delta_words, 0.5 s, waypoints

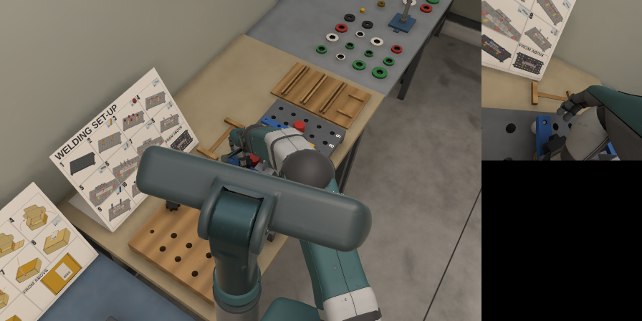R -4 1114 849, 0 100 -1, -28 1 96, 67, tips 15 2 124, 24 85 126, 6 84 126. Base. Camera 2050, 0 80 60, 100 0 0

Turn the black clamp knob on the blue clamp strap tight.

R right 6 away 35 cw 1 close 13t499514501i500500500m500501500 B500500501
